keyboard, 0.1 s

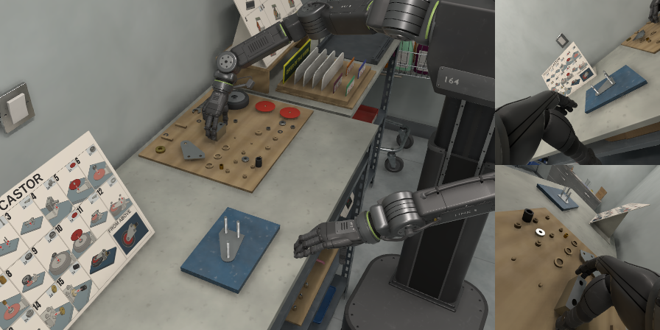R -89 901 1358, 0 100 0, -46 0 -89, 72, tips 13 -3 105, 20 82 106, 5 82 105, -8 34 56, -18 33 50. L 152 818 761, -29 96 3, 95 29 -11, 81, tips 13 10 103, 18 -89 104, 3 -90 105, -11 -90 102, -24 -88 86. Base. Camera 938, 0 61 79, 100 0 0

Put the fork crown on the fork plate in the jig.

R> x2 thumb 0 2 0 index 0 -2 0 middle 0 -3 0
